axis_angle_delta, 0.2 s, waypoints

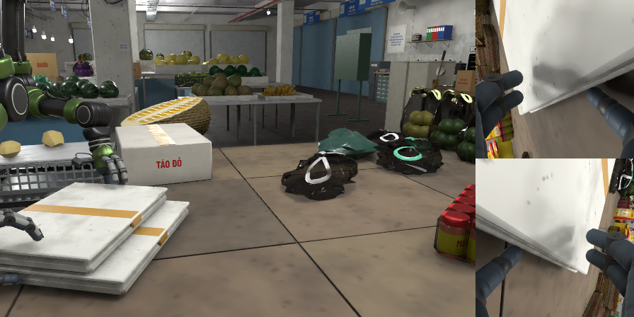R 190 -402 61, 80 31 -51, 47 21 86, 66, tips 0 -43 146, 12 40 147, -12 40 147. L 327 -78 58, 32 -79 -52, -18 48 -86, 66, tips 0 43 146, 12 -41 147, -12 -41 147. Camera 416 -1054 380, 22 94 -25, 97 -23 0

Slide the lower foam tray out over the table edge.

right position: 0.2 0.5 0.0; rotation: 0.97 -0.25 0.01 1.4; gripper: 5.1; thumb: 0.0 1.0 0.0; index: 0.0 0.0 0.0; middle: 0.0 0.0 0.0
left position: -0.1 -0.4 0.0; rotation: -0.93 0.36 0.08 1.2; gripper: 5.1; thumb: 0.0 -0.6 0.0; index: 0.0 0.1 0.0; middle: 0.0 0.1 0.0
